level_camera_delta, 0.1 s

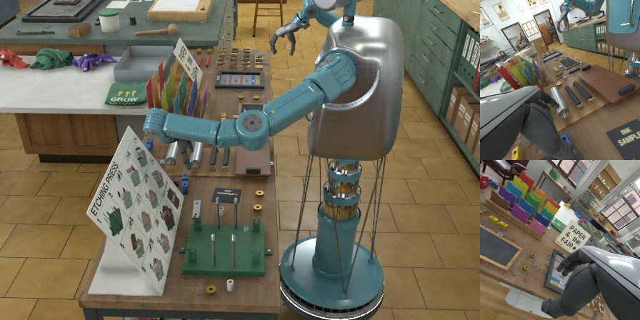R 190 739 2076, 0 100 0, -96 0 29, 60, tips 15 10 124, 21 84 125, 4 85 125. L -164 841 1359, 32 95 -1, 0 -1 -100, 61, tips 15 5 124, 16 -99 125, 6 -44 74. Base. Camera 949, 0 53 85, 100 0 0

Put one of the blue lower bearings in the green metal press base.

R500500500500500500501t500500500i500500500m500500500 L469492538500501521500t500500501i500501500m500500500
